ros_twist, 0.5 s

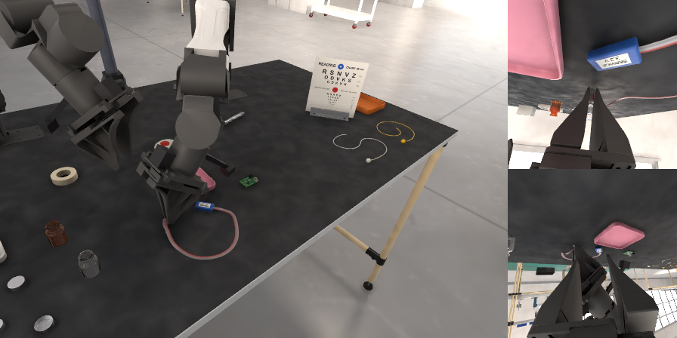R 403 -99 91, 44 43 -79, -72 69 -1, 39. L 511 -53 16, 7 -61 -79, 99 10 1, 8. Camera 899 -188 418, -63 51 -59, 58 81 8

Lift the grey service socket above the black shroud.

right_twist: {linear: {x: 0.000, y: 0.000, z: 0.000}, angular: {x: 0.00, y: 0.00, z: 0.00}}
right_gripper: {position: 0.039}
left_twist: {linear: {x: -0.003, y: 0.015, z: 0.010}, angular: {x: 0.18, y: 0.00, z: 0.13}}
left_gripper: {position: 0.008}
